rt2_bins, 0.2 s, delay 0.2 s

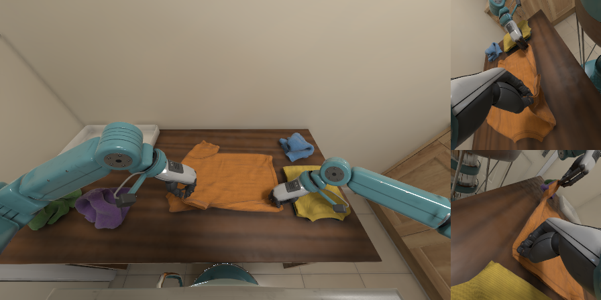R 360 -191 817, 0 1 -100, 0 100 1, 0, tips 13 46 122, 21 46 124, 4 47 124. L 344 129 937, -8 20 -98, -35 91 21, 0, tips 18 -47 122, 22 -55 125, 6 -51 124. Base. Head 0 49. Camera 149 0 1353, 66 0 -75, 0 -100 0

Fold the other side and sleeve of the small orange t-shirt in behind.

0 128 128 128 128 128 128 255 128 128 128 128 128 128 128 128 128 142 126 128 134 131 150 255 128 128 128 128 128 128 128 128 128 128 128 128 128 128
